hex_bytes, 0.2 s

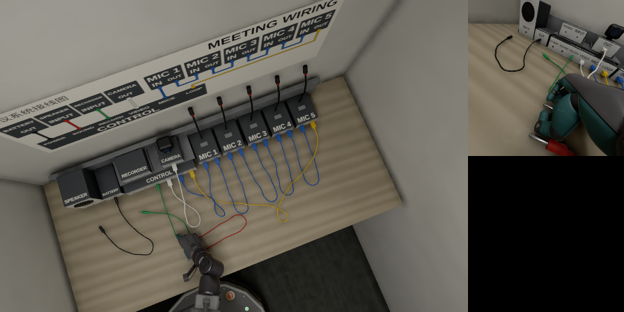R -211 1407 -118, -30 94 -16, -51 -1 86, 8, tips 17 28 104, 18 67 106, 7 36 86, -8 31 79, -18 32 70. Base. Camera 1404, 0 98 18, 100 0 0

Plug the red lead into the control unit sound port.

7C58017E9800800800E85800800800800800800800800800800800800800800800800800800
